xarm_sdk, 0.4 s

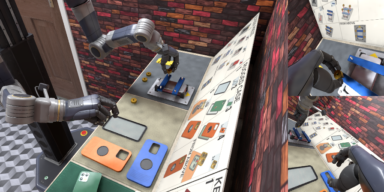R 437 -140 143, 39 35 -85, 63 56 53, 37, tips 15 20 125, 24 73 125, 6 73 125, -10 40 66, -21 39 59. L 496 265 82, 0 0 -100, -55 -83 0, 18, tips 15 -29 125, 24 -63 125, 5 -62 126, -10 -43 56, -22 -42 51. Base. Camera 755 -508 635, -34 67 -66, 91 42 -3
right.set_servo_cartesian([437.1, -140.0, 142.7, 148.1, -0.1, 131.7])
right.set_gripper_position(331)
right.move_thumb(15.2, 20.2, 124.7)
right.move_index(23.7, 72.7, 125.2)
right.move_middle(6.0, 72.6, 125.2)
right.move_ring(-9.7, 40.1, 66.3)
right.move_little(-21.0, 38.7, 59.4)
left.set_servo_cartesian([496.3, 265.1, 82.2, 179.7, -0.1, -33.6])
left.set_gripper_position(162)
left.move_thumb(15.1, -29.0, 124.6)
left.move_index(24.1, -62.8, 125.2)
left.move_middle(5.5, -62.0, 125.7)
left.move_ring(-10.0, -42.7, 56.0)
left.move_little(-22.1, -42.1, 50.9)
base.move(0.0, 0.0, 0.0)

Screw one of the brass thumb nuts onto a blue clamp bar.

right.set_servo_cartesian([437.5, -139.9, 142.6, 148.2, -0.1, 131.7])
right.set_gripper_position(329)
right.move_thumb(15.3, 20.3, 124.7)
right.move_ring(-9.8, 40.9, 66.0)
right.move_little(-20.7, 38.8, 59.4)
left.set_servo_cartesian([496.0, 264.7, 75.4, 179.8, -0.1, -33.6])
left.set_gripper_position(26)
left.move_thumb(15.2, -38.5, 122.4)
left.move_index(23.6, -58.9, 124.2)
left.move_middle(5.4, -55.2, 122.8)
left.move_ring(-10.1, -42.8, 55.9)
left.move_little(-21.7, -42.2, 50.9)
